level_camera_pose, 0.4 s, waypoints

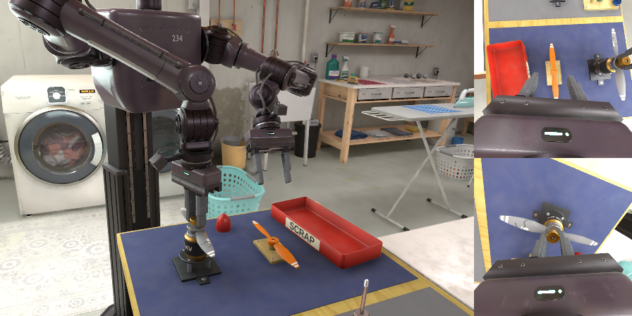R -76 379 737, 0 100 0, -71 0 71, 25. L 100 330 854, 13 84 -53, -97 0 -24, 58. Camera 1366, 1 31 95, 100 -3 0
R481595434500600500429500571025 L525583464513584447403500476058

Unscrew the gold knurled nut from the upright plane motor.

R481594434500600500400500491000
